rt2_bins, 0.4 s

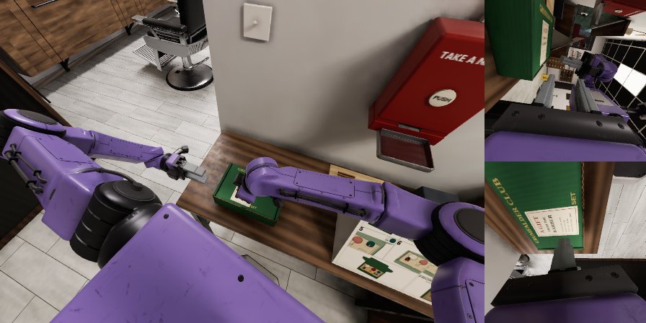R 328 196 146, 9 37 -93, -96 -20 -17, 0. L 289 339 150, 21 -98 0, 0 0 100, 40. Base. Head 35 56. Camera 108 41 715, 46 32 -83, 57 -82 0

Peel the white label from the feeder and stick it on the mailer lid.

0 104 97 174 128 128 128 138 128 128 128 128 128 128 146 128 128 128 128 128
